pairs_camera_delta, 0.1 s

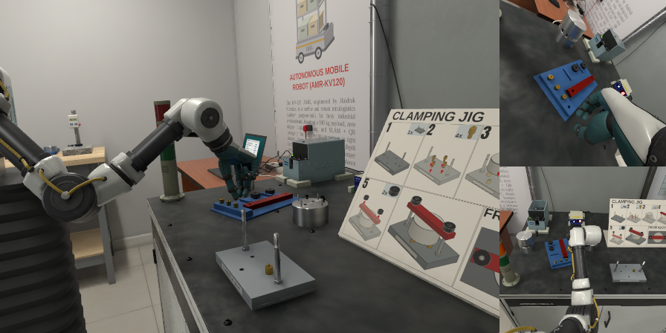R -27 66 845, 17 98 8, 52 -16 84, 14, tips 15 32 124, 23 61 126, 7 61 126, -10 41 66, -22 39 60. Base. Camera 282, -6 -98 -19

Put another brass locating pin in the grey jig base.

position x=-3 y=+1 z=+4 rotation rx=+1.3 ry=+0.9 rz=+0.4 thumb thumb_x=+0 thumb_y=+0 thumb_z=+0 index index_x=+0 index_y=+0 index_z=+0 middle middle_x=+0 middle_y=+1 middle_z=+0 ring ring_x=+0 ring_y=+0 ring_z=+0 little little_x=+0 little_y=+0 little_z=+0 | base forward=+0 left=+0 turn_left=+0.0
